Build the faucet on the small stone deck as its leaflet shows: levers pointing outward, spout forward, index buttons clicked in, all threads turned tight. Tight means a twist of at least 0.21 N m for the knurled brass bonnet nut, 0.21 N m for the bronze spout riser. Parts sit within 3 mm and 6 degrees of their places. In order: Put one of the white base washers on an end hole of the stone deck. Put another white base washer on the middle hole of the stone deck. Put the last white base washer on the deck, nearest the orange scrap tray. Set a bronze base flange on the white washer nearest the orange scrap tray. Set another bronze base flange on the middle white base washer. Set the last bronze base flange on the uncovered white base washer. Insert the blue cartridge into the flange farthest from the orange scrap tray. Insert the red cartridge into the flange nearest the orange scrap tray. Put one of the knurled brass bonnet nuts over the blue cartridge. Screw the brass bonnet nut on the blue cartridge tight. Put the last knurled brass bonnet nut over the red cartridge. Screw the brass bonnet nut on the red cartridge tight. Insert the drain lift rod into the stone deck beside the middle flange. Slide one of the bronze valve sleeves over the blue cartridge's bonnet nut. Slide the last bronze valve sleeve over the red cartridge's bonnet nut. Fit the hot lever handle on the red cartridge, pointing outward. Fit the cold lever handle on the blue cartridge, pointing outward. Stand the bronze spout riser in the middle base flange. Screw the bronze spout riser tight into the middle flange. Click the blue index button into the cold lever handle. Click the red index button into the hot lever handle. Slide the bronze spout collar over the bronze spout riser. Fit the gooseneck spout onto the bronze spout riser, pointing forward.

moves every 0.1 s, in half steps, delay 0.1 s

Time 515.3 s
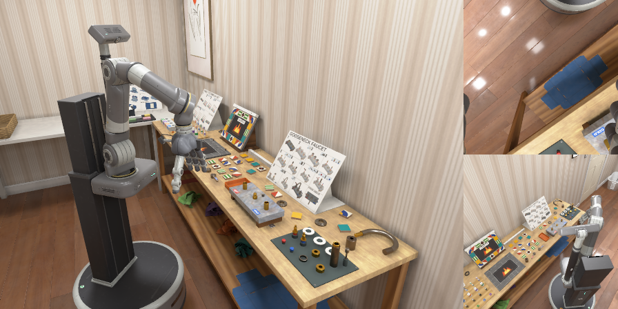C523 R456633514500600500532500595152t500408676i530590678m500590678r470590678e383545578

hold
Ri500503499r500503499
Ri500513494r500513494
Ri500520490r500520490
Ri500528482r500528482
Ri500522485r500522485
Ri500515489r500515489
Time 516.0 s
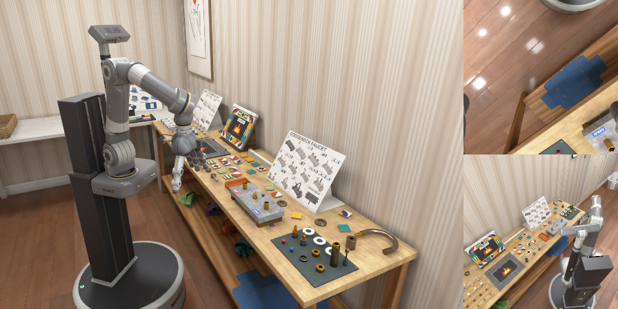C523 R456633514500600500532500595152t500408676i530609669m500590678r470609669e384545578

Ri500507494r500507494
hold
Ri500502498r500502498
Ri500503497r500503497 B500500498
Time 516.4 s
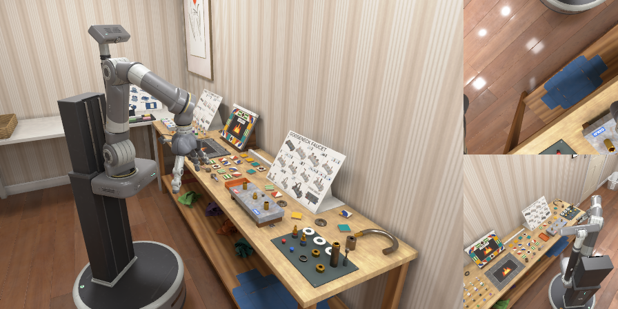C523 R456633514500600500532500595152t500407676i530622660m500590678r470622660e384545578

B500500491
Ri500504496r500504496 B500500482
B500500473
R499500499 B500500465
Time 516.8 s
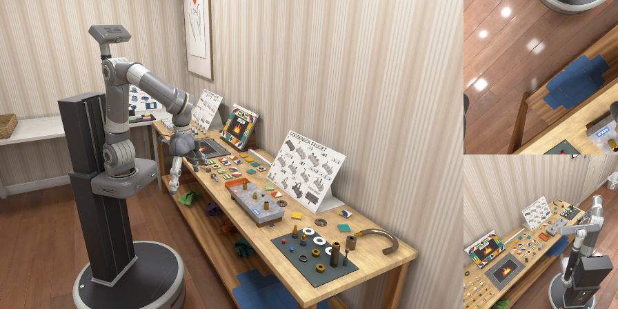C523 R454633511500600500535500594152t500407676i530621660m500590678r470621660e383545578

B500500457
R499500499 B500500450
B500500444
R499500499 B500500438
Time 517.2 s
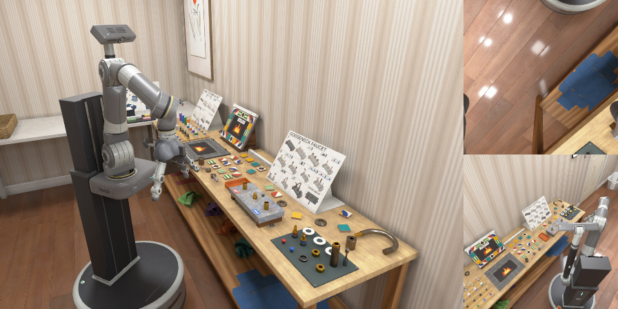C523 R442633499500600500546500589152t500407676i530621660m500590678r470621660e380545574

B500500432
B500500428
B500500425
B500500422
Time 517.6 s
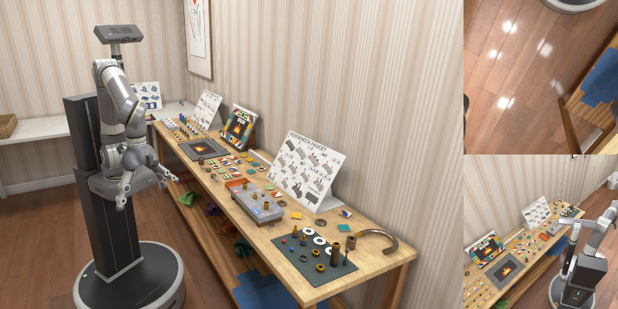C523 R419633482500600500563500577152t500407676i530621660m500590678r470621660e375545568

B500500420
B500500420
B500500420
B500500421
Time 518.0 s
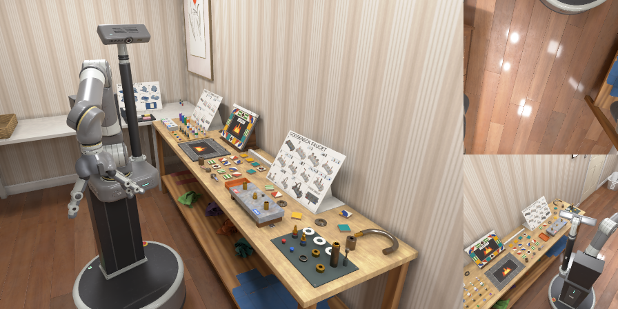C523 R389633469500600500580500560152t500407676i530621660m500590678r470621660e367545563

B500500423
B500500426
B500500430
B500500436
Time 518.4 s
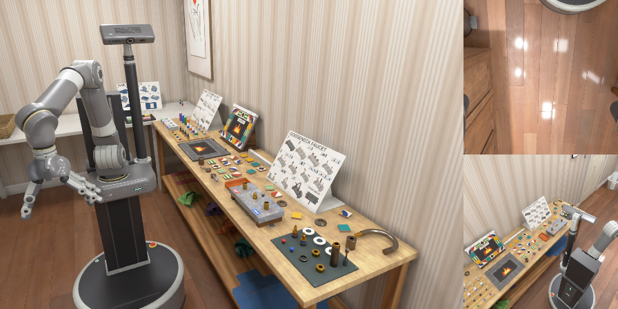C523 R357633464500600500592500539152t500407676i530621660m500590678r470621660e358545561

B500500442
B500500447
B500500454
B500500462
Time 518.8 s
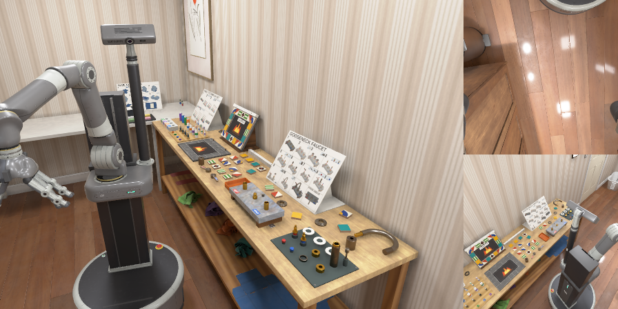C523 R333633465500600500598500521152t500407676i530621660m500590678r470621660e351545560

R503500500 B500500470
B500500478
B500500487
hold
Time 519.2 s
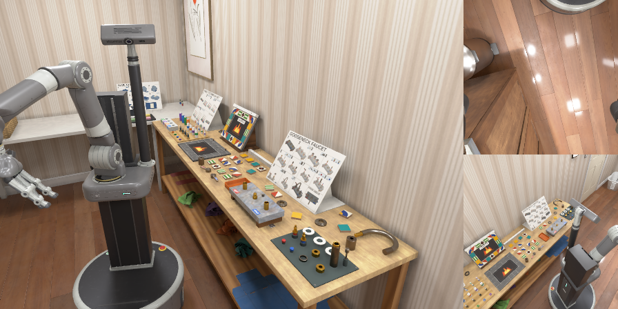C523 R320633467500600500599500511152t500407676i530621660m500590678r470621660e348545560

B503500505
B509500515
R503500497 B515500525
B520501534
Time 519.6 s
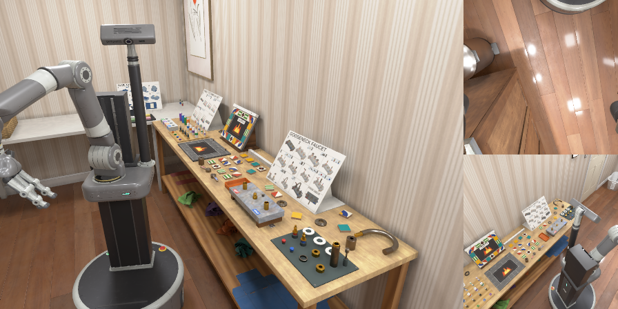C523 R321633466500600500599500512152t500407676i530621660m500590678r470621660e348545559

R503500500 B524501542
B529501548
B533502555
R501500499 B537502563
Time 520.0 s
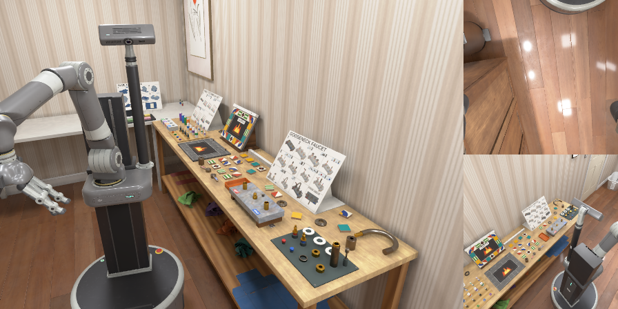C523 R340633453500600500597500524152t500407676i530621660m500590678r470621660e355545548

B541503567
B543503571
B545503575
R501500501 B546503576
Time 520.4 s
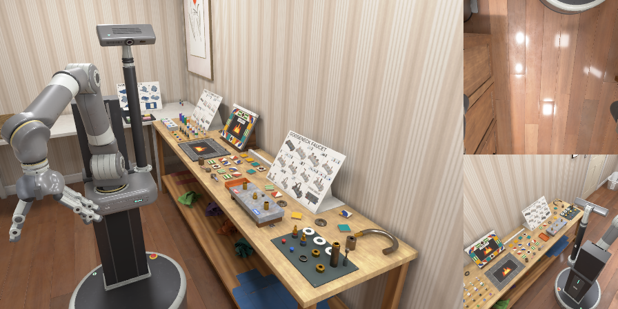C523 R374633436500600500590500544152t500407676i530621660m500590678r470621660e369545533

B548504579
B548504579
B547504576
B545503574
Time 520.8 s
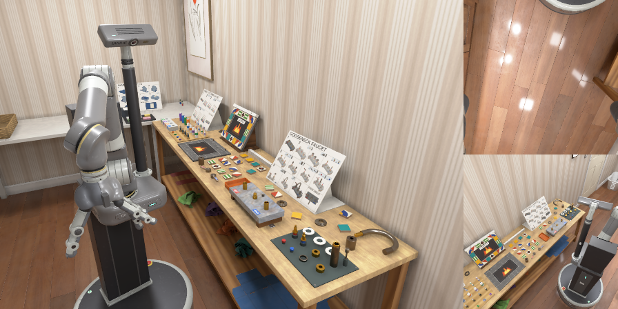C523 R418633426500600500576500565152t500407676i530621660m500590678r470621660e389545518

B543503571
B540503568
B537503563
B534502555
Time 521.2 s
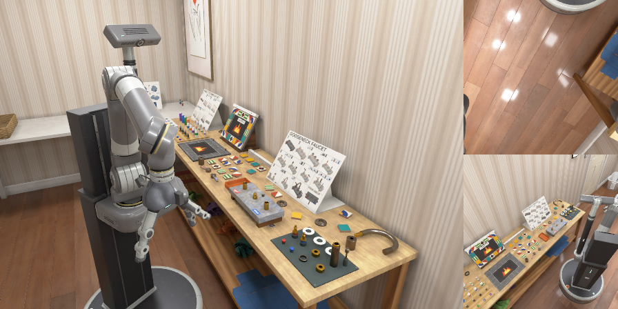C523 R459633426500600500560500580152t500407676i530621660m500590678r470621660e410545510

B530502547
R499500499 B525502541
B520501533
B515501524
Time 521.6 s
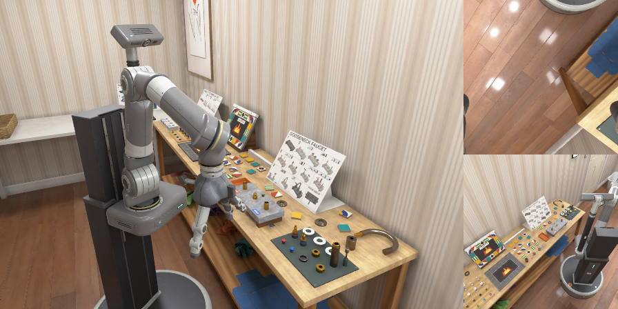C523 R487633432500600500546500589152t500407676i530621660m500590678r470621660e425545506

B509501516
R496498499 B504501508
R496498499
hold
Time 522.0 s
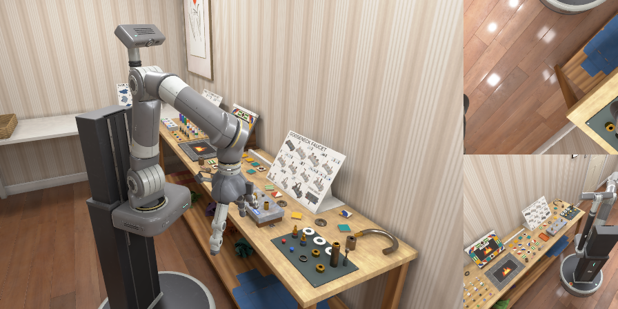C523 R496633434500600500542500591152t500407676i530621660m500590678r470621660e431545506

hold
R526496516500512500500t500503500i500503497m500497500r500503497 B500500500
R552494532500524500500t500512500m500489500
R576492545500534500500m500489500
